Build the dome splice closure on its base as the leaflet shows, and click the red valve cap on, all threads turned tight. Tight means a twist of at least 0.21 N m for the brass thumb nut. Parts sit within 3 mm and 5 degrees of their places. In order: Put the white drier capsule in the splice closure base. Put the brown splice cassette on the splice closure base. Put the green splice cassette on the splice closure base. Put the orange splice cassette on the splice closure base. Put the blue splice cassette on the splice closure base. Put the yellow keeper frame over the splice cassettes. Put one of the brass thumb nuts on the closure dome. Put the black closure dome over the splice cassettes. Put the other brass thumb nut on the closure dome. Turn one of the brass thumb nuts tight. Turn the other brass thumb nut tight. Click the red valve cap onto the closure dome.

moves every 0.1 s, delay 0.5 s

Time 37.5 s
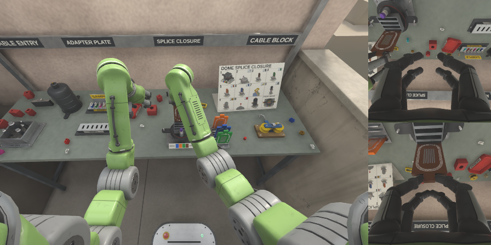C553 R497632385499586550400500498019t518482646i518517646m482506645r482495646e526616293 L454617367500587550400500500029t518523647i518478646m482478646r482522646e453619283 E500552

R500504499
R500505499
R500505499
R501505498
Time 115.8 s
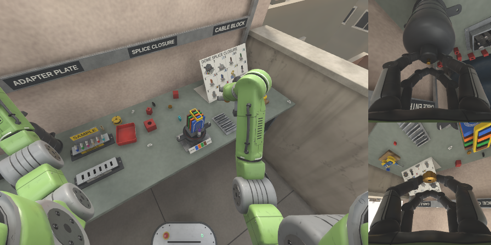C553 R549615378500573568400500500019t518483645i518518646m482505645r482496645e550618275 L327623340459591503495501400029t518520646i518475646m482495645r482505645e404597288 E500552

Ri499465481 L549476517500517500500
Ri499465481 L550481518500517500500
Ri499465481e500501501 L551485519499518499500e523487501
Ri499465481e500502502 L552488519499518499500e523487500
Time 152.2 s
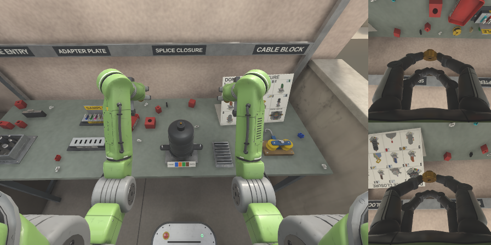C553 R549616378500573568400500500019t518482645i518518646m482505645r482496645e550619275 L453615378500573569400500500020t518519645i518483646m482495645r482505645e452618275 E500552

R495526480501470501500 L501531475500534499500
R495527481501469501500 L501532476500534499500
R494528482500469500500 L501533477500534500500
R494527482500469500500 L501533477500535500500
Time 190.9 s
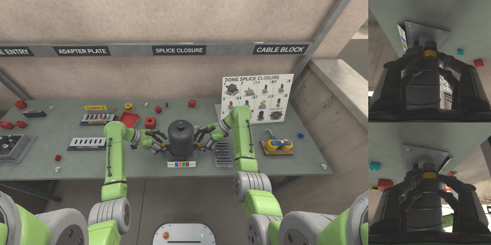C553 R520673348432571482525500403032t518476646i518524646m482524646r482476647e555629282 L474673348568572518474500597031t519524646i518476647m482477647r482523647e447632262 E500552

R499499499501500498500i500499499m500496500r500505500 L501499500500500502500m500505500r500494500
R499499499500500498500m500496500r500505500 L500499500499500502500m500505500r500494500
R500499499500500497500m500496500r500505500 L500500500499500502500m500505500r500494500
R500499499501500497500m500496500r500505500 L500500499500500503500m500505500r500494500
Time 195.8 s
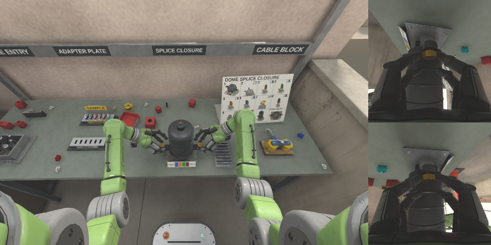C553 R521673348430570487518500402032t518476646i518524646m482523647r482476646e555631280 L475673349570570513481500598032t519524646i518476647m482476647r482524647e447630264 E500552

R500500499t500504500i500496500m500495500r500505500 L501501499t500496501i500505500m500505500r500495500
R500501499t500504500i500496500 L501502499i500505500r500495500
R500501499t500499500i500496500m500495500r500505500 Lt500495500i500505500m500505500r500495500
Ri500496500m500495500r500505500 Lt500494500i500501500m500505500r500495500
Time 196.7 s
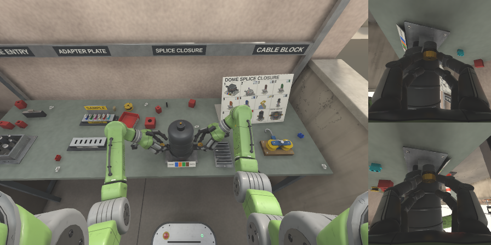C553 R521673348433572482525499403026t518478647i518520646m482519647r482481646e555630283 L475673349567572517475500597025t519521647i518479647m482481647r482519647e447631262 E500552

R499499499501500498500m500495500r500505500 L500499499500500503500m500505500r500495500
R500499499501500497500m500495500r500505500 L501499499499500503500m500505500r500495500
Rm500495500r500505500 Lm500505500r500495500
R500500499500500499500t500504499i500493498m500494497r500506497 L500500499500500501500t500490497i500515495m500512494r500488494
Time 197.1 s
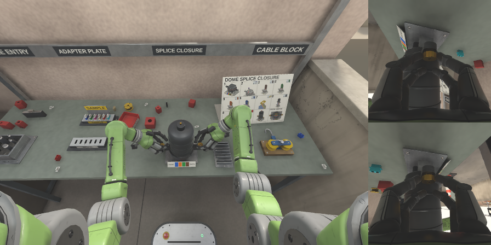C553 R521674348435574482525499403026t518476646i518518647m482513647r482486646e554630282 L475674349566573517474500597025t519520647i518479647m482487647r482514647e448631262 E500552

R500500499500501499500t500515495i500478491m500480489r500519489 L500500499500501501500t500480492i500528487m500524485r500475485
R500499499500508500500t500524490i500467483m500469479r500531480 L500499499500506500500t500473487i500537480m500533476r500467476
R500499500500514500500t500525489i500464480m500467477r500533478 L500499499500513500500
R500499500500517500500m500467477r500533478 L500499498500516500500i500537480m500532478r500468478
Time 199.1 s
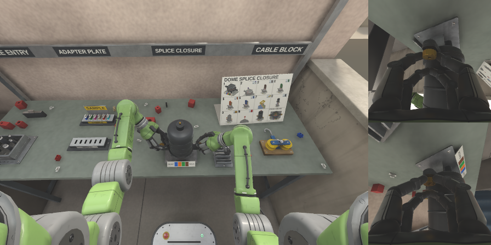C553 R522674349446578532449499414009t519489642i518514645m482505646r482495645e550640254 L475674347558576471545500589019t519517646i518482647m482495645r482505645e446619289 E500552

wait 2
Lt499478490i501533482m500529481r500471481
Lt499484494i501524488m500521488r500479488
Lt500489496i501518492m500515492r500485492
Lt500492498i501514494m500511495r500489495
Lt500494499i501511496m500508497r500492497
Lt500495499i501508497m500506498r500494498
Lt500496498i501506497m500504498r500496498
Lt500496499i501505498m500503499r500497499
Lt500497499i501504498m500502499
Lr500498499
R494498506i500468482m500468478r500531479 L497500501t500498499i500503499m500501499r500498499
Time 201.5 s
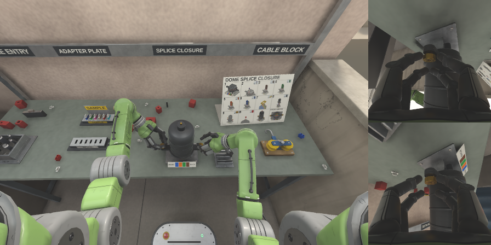C553 R525673348443574535448500415029t518477647i518522646m482521646r482479646e552640250 L472673348560574469545501589028t518522647i518478647m482491646r482509647e445618291 E500552

R501499502500480500500 L500499497500483500500
R501499501500480500500 L500499497501483500500
R500499501500480500500 L500499497501482500500
R500499501500481499500 L500500496500482500500
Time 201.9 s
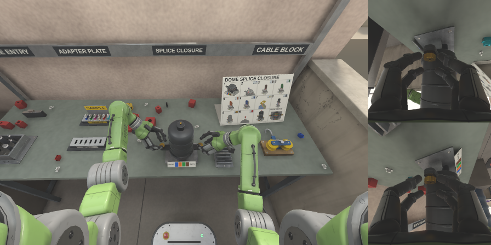C553 R525672348437574525463500407029t518478647i518522646m482522646r482478646e552639256 L470672349564574479530501595030t518523646i518477646m482479646r482521647e444619287 E500552

R500499501500482498500 L500500497500483501500
R499499501500484498500 L501500497500486501500
R499499501500486499500 L501499497500488501500
R500499500500492500500 L501499498500493500500
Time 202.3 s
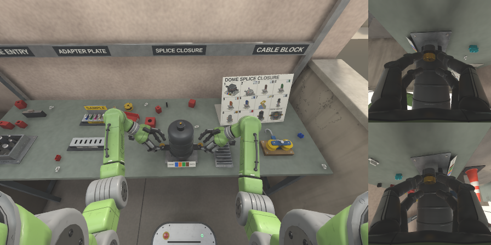C553 R525673348432573506492500400029t518478647i518522647m482522646r482478646e555636268 L470672348567574497505500600028t518522646i518478646m482479646r482522647e444624276 E500552

R500499500500497500500
hold
R500499499
Rt500503500i500497500m500498500r500502500 Lt500498500i500502500m500502500r500497500
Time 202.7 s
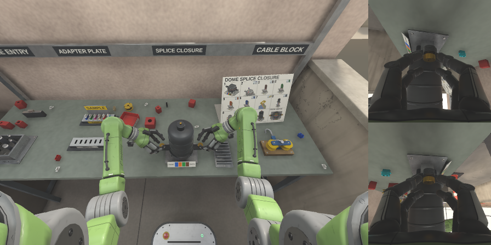C553 R525672349434574488517500401029t518478647i518522647m482522646r482478646e556631279 L470672348565575512482500598028t518522646i518478646m482478646r482522647e446628266 E500552

Rt500505500i500495500m500496500r500504500 L502500498t500496500i500505500m500504500r500495500
R499499499t500505500i500495500r500504500 L505500497t500496500m500504500r500495500
Rt500505500i500495500m500496500r500504500 Lt500496500i500505500m500504500r500495500
R499500499t500505500i500495500m500496500r500504500 L502499499t500496500i500505500m500504500r500495500
Rt500505500i500495500m500496500r500504500 Lt500501500i500505500m500504500r500495500
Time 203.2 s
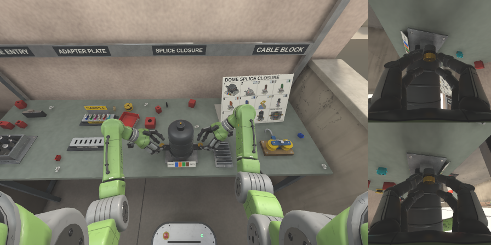C553 R525673349435574485522499403029t518478647i518522647m482522646r482478646e556630282 L471672348565575515478500597028t518522646i518478646m482478646r482522647e447629263 E500552

Rt500505500i500495500m500496500r500504500 L501499499500500499500i500505500m500504500r500495500
Rt500505500i500495500m500496500r500504500 Li500499500m500505500r500495500
Rt500505500i500495500m500496500r500504500 Li500499500r500495500
R500499498t500501500i500495500m500496500r500505500 L501500499m500505500r500495500
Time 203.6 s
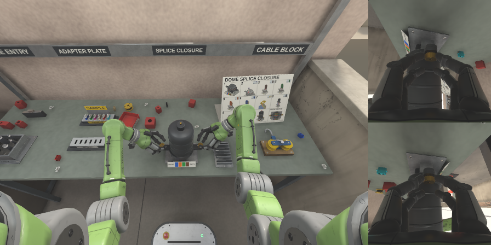C553 R525672349435574485522499402018t518483647i518517647m482519646r482482646e556630282 L472673347565575515478500598020t518519646i518482646m482482646r482517647e447629262 E500552

R499499498t500499499i500497499m500496500r500505500 L502500499m500505500r500495500
R497499498i500500499m500496500r500505500 L503499500m500505500r500496500
R494499498m500496500r500505500 L505499500m500505500
R492498498m500496500 L507499500t500494498i500509497m500507497r500492496
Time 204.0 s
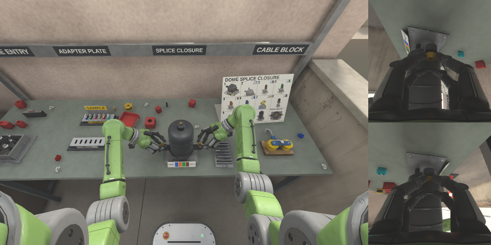C553 R524673349435574485522500402007t518489647i518512647m482514646r482487646e556630282 L472672347565574515478500598018t518520647i518485647m482487646r482511647e447629262 E500552

R490498497t499499500m500495500 L509499501t500484494i500523490m500520489r500479488
R488498496t499505498i500490496m500492496r500508496 L509498501t500474489i500535481m500531479r500467478
R486499496 L508498500t500472487i500538478m500532477r500466476
R486499496 L506498500
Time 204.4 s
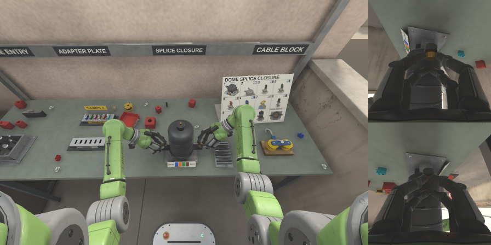C553 R524673349435575485522499402005t519489646i518509647m482510646r482492647e555630282 L472672347565574515478500597020t518520647i518484647m482492647r482506647e447629263 E500552

Lt499473487i500537479
Lm500531479
R486499496
hold
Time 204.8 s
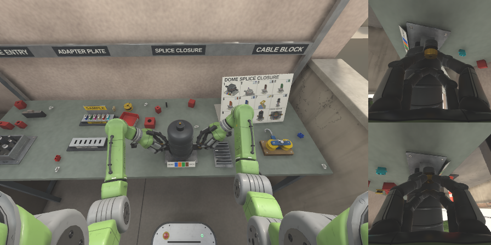C553 R523672348436575485522499402007t520489646i518512647m482507647r482494647e554630281 L474672348565575514478500597021t519521646i518484647m482494646r482504646e447629262 E500552

hold
R486499496499504503500 L502499499t500486495i500520492m500517491r500482490
R486499496499508503500 L500499499t501500500i500501500m500501500r500499500
R486499497500510504500 L500499498t500501500i500499500m500499500r500501500
R486498498500511504500 L499500498t500501500i500499500m500498500
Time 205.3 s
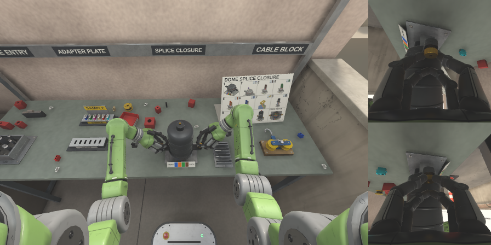C553 R522672348437576486522500402008t520489645i518512647m482507646r482495646e553630280 L475672348564575514478500598020t519520646i518484646m482495645r482505646e447629262 E500552

R486498498500512503500 L496500498t500501500i500498500m500496501r500500499
R486498499500513503500 L493500498t500502500i500497500m500495501r500500499
R487498500500513503500 L491501497t500504500i500496500m500488502r500507500
R487497501501513503500i500491498 L490501497t500505500m500486502r500513500
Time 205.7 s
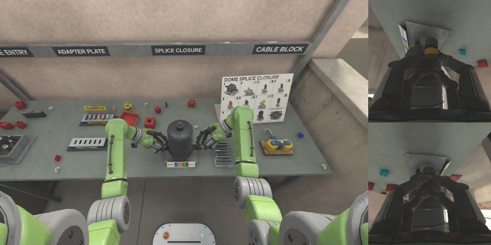C553 R522672348436577490515499401008t520488646i518512646m482507646r482495646e553631278 L474672348565575514478500598023t519522647i518483647m482495645r482507647e446629262 E500552

R487497502501513503500t499507498i500490498m500492497r500508496 L491501498t500503500m500488501
R487497503501512503500i500489497m500491496r500510495 L493500499t500499500
R487497503501508503500t500508497i500488497m500489495r500511495 L495500500t500497500m500496500r500504500
Rt500509496i500487496m500488494r500512494 Lt500496500
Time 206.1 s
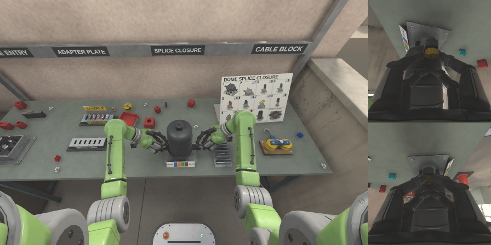C553 R521673348435576501498499400007t519488646i518511645m482507646r482495646e552634273 L473672348565574515478500598028t519525647i518481647m482492645r482509647e445629263 E500552

Rt500510496i500486496m500487494r500513494 Lt500495500
Rt500511495i500485495m500486493r500514493
Rt500512495i500483494m500485492r500516492
Rt500513494i500482493m500483491r500517491
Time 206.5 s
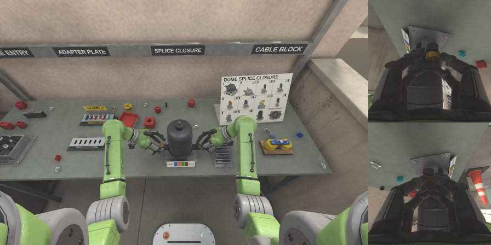C553 R522673349437577511482499402005t518489646i518510644m482507646r482495646e551636267 L471673348565574515478500598033t519527647i518478647m482480646r482521647e445629263 E500552

L496500500
Rt500514493i500480492m500481490r500519489 L494501500t499498499
Rt500515493i500478491m500480490r500520489
Rt500516492i500477490m500479489r500521488 Lt499500500
Rt500517492i500476489m500478488r500522487 Lt500501500
Rt500518491i500475488m500477487r500523486
Rm500476486r500524486 L497500500t501501500i500499500m500499500r500501500
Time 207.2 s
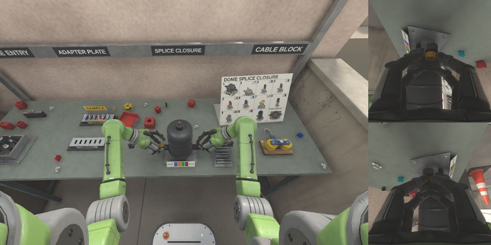C553 R522673349437577512481499402005t518489646i518510644m482506645r482496646e551637266 L471673348565575515478500598029t519523647i518478647m482478646r482522647e445629264 E500552

R490497503t500512493i500482492m500484491r500516490 L497500501
R495498502t500500498i500498499m500501498r500498498 L496500502t500501500
R498498501t500490500i500511502m500515501r500484501 L497501502
R501499500t500486502i500514503m500516502r500482502
R502500500501498502500t500487502i500515502m500514502 L501500499
R503501499500494501500t500494501i500508501
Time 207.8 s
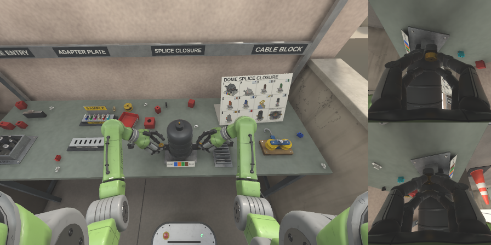C553 R522673349437577512481499402005t518489646i518510644m482506645r482496645e551637266 L470673348565575515478500598028t518522646i518478647m482478646r482522647e445629264 E500552

R502500500500490501500t500499500i500502500r500497500 L503499499
R500500500500486500500t500501500i500499500
R497500501500484500500
R495500501500483500500 L500500499
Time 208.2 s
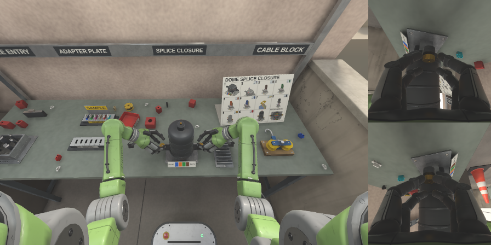C553 R524673349435575513480500402019t519482646i518517646m482516646r482485646e554637265 L471673348565574514478500598030t518523646i518477647m482477646r482523647e447629264 E500552

R495500500500484500500 L501500499
R495499499500486500500
R496499499500490500500 L501499499
R498499499500495500500 L501499499
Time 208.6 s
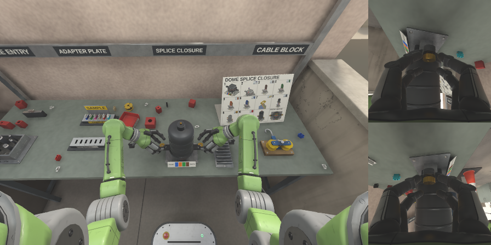C553 R524673349433575503494499400032t519476647i518524647m482523647r482478647e554635271 L472673348565574515478500598030t518523646i518477647m482477646r482523647e447629264 E500552

hold
hold
hold
hold
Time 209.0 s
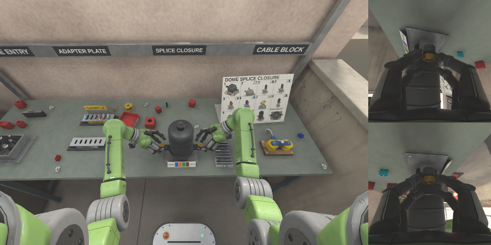C553 R522673348434574488517499401031t519477647i518523647m482523647r482477647e555631279 L472673348565574515478500597030t518523646i518477647m482477646r482523647e447629263 E500552

hold
L502499499
L503498499
hold
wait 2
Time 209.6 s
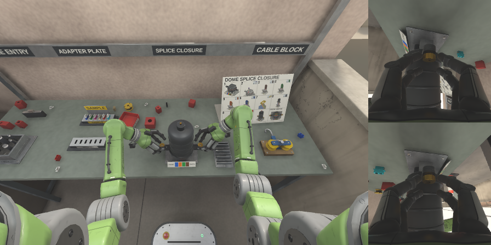C553 R522673348435574485522499402031t519477647i518523647m482523647r482477647e555630281 L472673348565574515478500598030t518523646i518477647m482477646r482523647e447629263 E500552

Rt500505500i500495500m500495500r500505500 Lt500495500i500506500m500505500r500494500
hold
R501499499t500505500i500495500m500495500r500505500 L499500498t500495500
Rt500501500i500495500m500495500r500505500 Lt501500500i500501499m500505500r500494499
Ri500495500m500495500r500505500 Lm500505500r500494500
Rt500500499i500499500m500495500r500505500 Lm500505500
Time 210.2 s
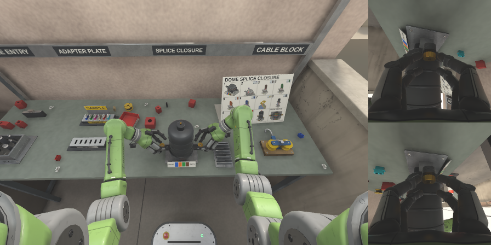C553 R522673348435574485522499402031t519477647i518523647m482523647r482477647e555630281 L473673348565574515478500598030t518523646i518477647m482477646r482523647e447629263 E500552

Rm500495500r500505500 Lt499500500m500505500r500495500
Rm500495500r500505500 Lm500505500r500495500
Rm500495500r500505500 Lm500505500r500495500
Rm500495500r500505500 Lm500505500r500495500
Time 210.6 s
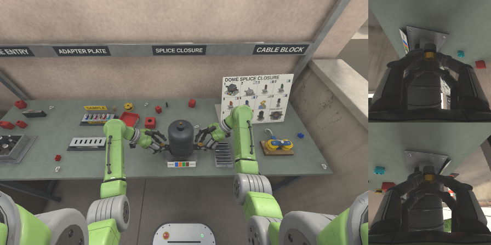C553 R522673348435574485522499402022t519480647i518519647m482517647r482483647e555630281 L473673348565574515478500598023t518520647i518481647m482482646r482517647e447629263 E500552

Rm500495500r500505500 Lm500505500r500495500
Rt500502499i500495498m500496498r500504498 Lm500505500
Rt500509497i500485495m500488494r500512494 Lt500491497i500512496m500511495r500489494
Rt500512495i500481492m500484491r500516491 Lt500484494i500521492m500520489r500480488
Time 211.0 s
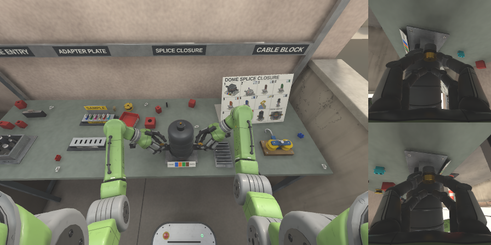C553 R522673348435574485522499402023t519480647i518518647m482512647r482488647e555630281 L473673348565574515478500598024t518520647i518481646m482488647r482511647e447629263 E500552

Rt500512496 Lt500487496i500516494m500515491r500484491
Ri500483493 L501499499t500488496i500516494m500516492r500484492
R499499499i500484494 Lt500486494i500519492m500519489r500480489
Rt500512496i500482493m500484492r500516492 Lt500483493i500523490m500522487r500477487
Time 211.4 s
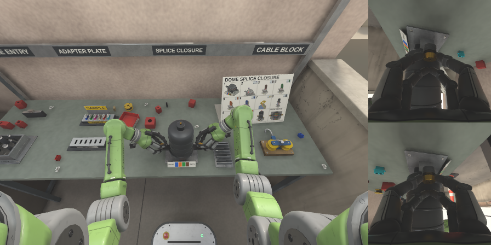C553 R522673348435574485522499402021t519480646i518518647m482507646r482493646e555630281 L473673348565574515478500598024t518520647i518481646m482493647r482506647e447629263 E500552

Rt500515494i500478490m500481489r500520489 Lt500481492i500526488m500526485r500474484
Rt500517493i500475488m500477487r500523487 Lt500479490i500530485m500528482r500471481
Rt500520491i500472486m500474484r500526484 Lt500477488i500532482m500531479r500468478
Rt500522490i500469484m500471482r500529482 Lt500476488i500534482m500533478r500467477
Rt499524488i500466481m500469479r500532478
Lt499478490i500533482
Rr500531479
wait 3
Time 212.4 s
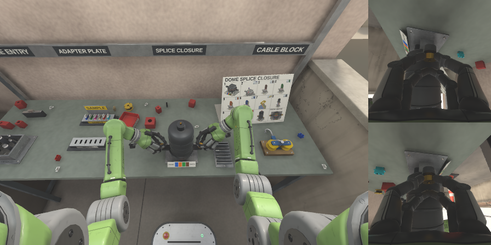C553 R522673348435575485522499402015t519483646i518514646m482505645r482495645e555630281 L472673348565575515478500597014t519515645i518485645m482495645r482504645e447629263 E500552

R498499498501502500500 L503499500501502500500
R496499498501505500500 L504498500501505500500
R496499498500508501500 L504498500500509499500t499479490i501534481m500532478
R495499498500511501500 L504498500500511499500
R495499498500512501500 L504499500500512499500
R494499498500512501500t500519491 L504498500501513499500i501534481
R494499499501510502500 L505498500501511499500i501533481
R494499499501506502500 Li501533481
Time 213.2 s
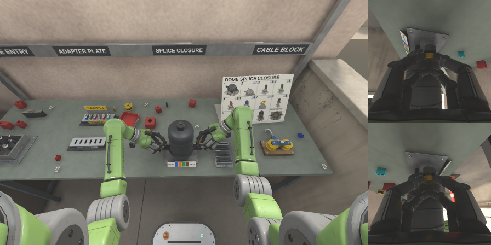C553 R522673348435575487519499402015t518483645i518514646m482505645r482495645e555631280 L472673348565575513481500598014t519515645i518484645m482495645r482504645e447629264 E500552

L505499500500502498500i502533481
Li502533481
Lt498481491i502533480
R492498500 L507498499i502533480
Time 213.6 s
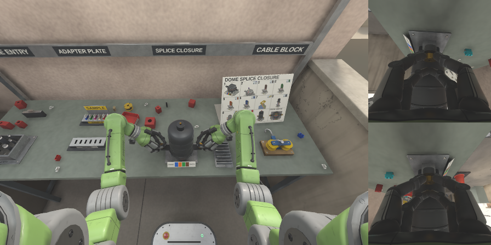C553 R522673348435576497503499400011t519487644i518513645m482505645r482495645e554634274 L472673348566575502497500600012t519514645i518485645m482495645r482504645e446627271 E500552

R489498500 L510498499i502533480
R486498500 L513498499t499480490i500532482
R483497500500502503500 L515497499501501498500
R482497500501505503500 L516497499500504497500
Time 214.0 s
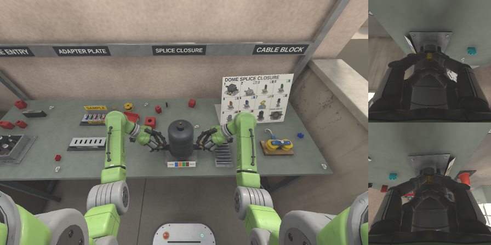C553 R523673349435576501498499400010t519487644i518513645m482505645r482495645e554634272 L472673348566575499502500600011t520513644i518485645m482495645r482504645e445626273 E500552

R483497501501509504500 L516497498500508497500
R483497501501511504500 L516497498500511496500
R484497502501512504500 L515498497500512496500
R484497502502513505500 L515498497500513496500t496485494i500526487m500527484r500473483
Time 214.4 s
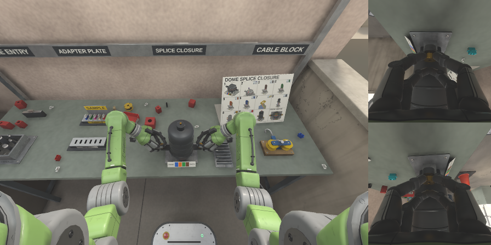C553 R522673348436577501498499400011t520487644i518514645m482505645r482495645e554634272 L472673348565576498502500600012t520513644i518485645m482495645r482504645e446626273 E500552

R484497503502513505500 L515498496500513496500t496490496i500520491m500521488r500478488
R484497504502513505500 L515498495500513496500t496494498i500514494m500515492r500484492
R485497505502513505500 L515499495499513496500t496495499i500512495m500514493r500486493
R485497505502511505500 L515499495499511496500
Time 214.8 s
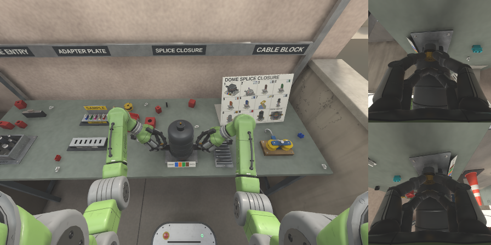C553 R522673348437578508486499401012t520487644i518515645m482505645r482495645e553636268 L473673348564577491513501599011t522512644i518485645m482495645r482504645e446624276 E500552

R485497505502507504500 L511501495499506497500t497489497i500516494r500485492
Lt499487495i500519493m500516491r500483491
Lt500486495m500519491r500484492
Lt500485494i500519493m500520490r500483491
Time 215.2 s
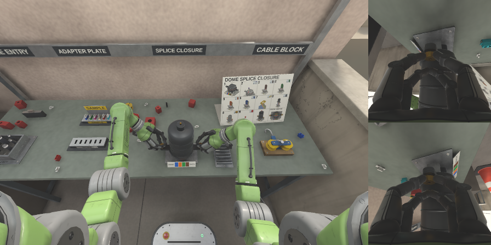C553 R522673349440577519470499405012t520486644i518515645m482505645r482495645e552638262 L473672347562576481530500595017t522516645i518483646m482494646r482505646e445622282 E500552

R488497505t499517492i500469483m500472481r500528481 L499501500499501498500t500492497i500511496m500512495r500490495
R494498503t499507498i500483493m500487492r500513492 L496502501499501496500t500499500i500501500m500501500r500499500
R499498501t499495502i500501500m500508500r500491500 L493502502498500495500t500501500i500499500m500499500r500501500
R502499499t499490503i500509502m500518502r500482502 L491502502498500496500t500502500i500499500m500498500r500501499
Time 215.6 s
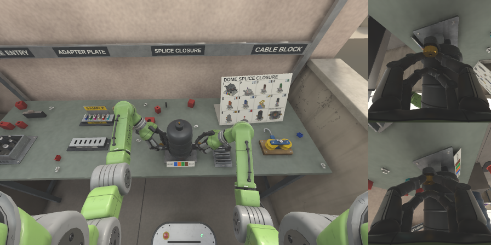C553 R520674349441577523463499407011t520487644i518514645m482505645r482495645e550638260 L474672347561575476537500593019t519518646i518483645m482493646r482503645e444620287 E500552

R504499498501499502500t499489503i500510502r500483502 L491501502499498497500t500502499i500499499m500498499r500501499
R504500498501495501500t499491502i500510502 L493500501499494498500t500502499i500499499m500498499r500502499
R502499498501490500500t499497500i500504500 L496499500500490500500t500506500i500495500m500490500r500510501
R501499499500485500500t499500500i500501500 L498499498501485501500t500504501m500487501r500516502
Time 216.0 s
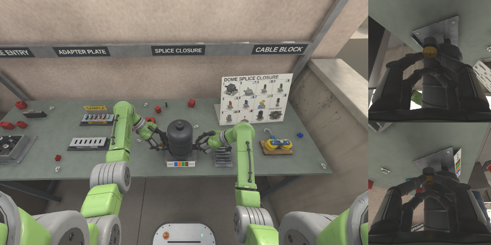C553 R521673349440576524462499407011t520487644i518514645m482505645r482495645e551639259 L474672347564573474538500592022t519519647i518481646m482492647r482505646e444620287 E500552

R500499501500483500500t500502500i500499500 L499499497501482502500t500501501i500498501
R499499502500481500500i500499500 L500500498500481502500t500498500r500509501
R497499502500481500500 L501500499500481502500r500504500
R497499501500481500500 L501500498500481502500r500502500
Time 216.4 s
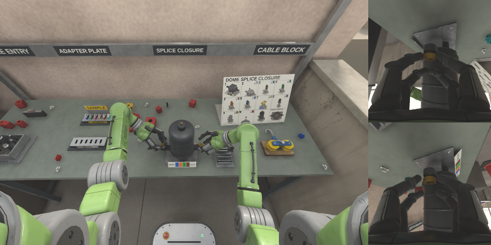C553 R524673348437575522467500406032t519476647i518524647m482522647r482478647e553639258 L473673348568569476533500594027t519522646i518480645m482490646r482506645e444619287 E500552

R497499500500482500500 L501499498500482502500t500499500
R498499500500483500500 L502499498500483502500
R499499499500486500500 L502499498500486502500
hold
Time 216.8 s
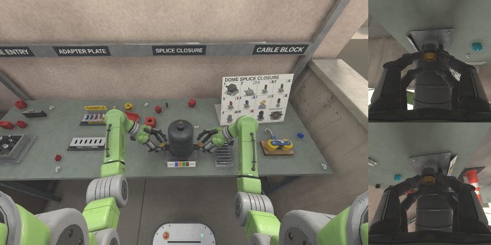C553 R523673349434575505492500400030t518477647i518524647m482523647r482477647e554636268 L472673348570572495507500600032t519524647i518476646m482478647r482521647e444625277 E500552

hold
R500499500500500500500
hold
hold
